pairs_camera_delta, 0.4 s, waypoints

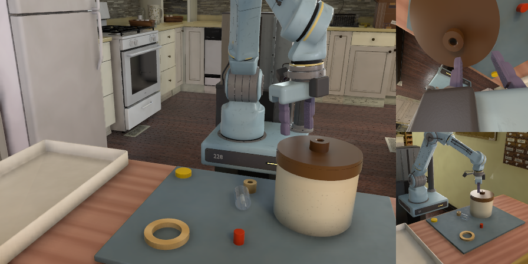R 215 -18 754, 9 95 29, -87 21 -45, 49. Camera 1249, 0 -94 -34

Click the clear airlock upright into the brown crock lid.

position x=-61 y=-15 z=+14 rotation rx=-5.5 ry=-21.3 rz=-14.5
